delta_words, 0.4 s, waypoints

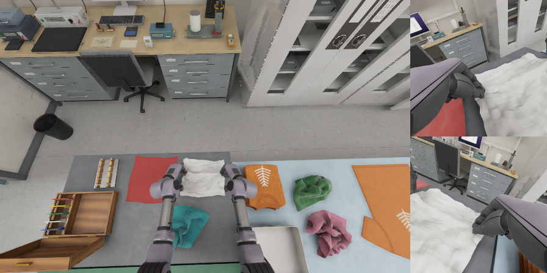R 100 925 185, -34 94 2, -10 -6 99, 0, tips 15 42 126, 21 50 126, 5 52 126, -12 43 56, -28 40 51. L -118 926 188, 34 94 4, -5 6 -100, 0, tips 13 -41 126, 20 -48 125, 5 -50 126, -12 -43 56, -28 -40 51. Base. Camera 1777, 0 91 41, 100 0 0

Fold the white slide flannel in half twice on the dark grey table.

R up 3 away 1 tipleft 1t502516495i500494498m500494498r500499500l500499501 L up 3 away 1 tipright 1t504482494i500506498m500507497r500500500l500500500 B500500500
